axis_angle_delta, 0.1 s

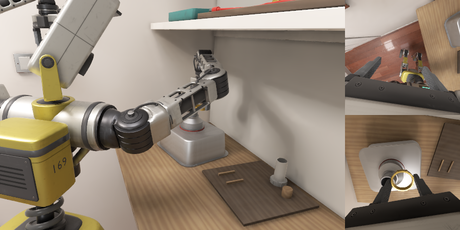R 558 -314 1075, -1 0 -100, -59 -81 0, 58. L 333 228 1318, 0 0 -100, 0 -100 0, 110. Base. Camera -468 -459 1388, 91 25 -33, 26 -96 1

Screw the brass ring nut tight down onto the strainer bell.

right position: 1.5 3.0 -0.1; rotation: 0.00 -0.07 1.00 7.0; gripper: 5.2
left position: 0.0 0.0 0.0
base: 0.0 0.0 0.0
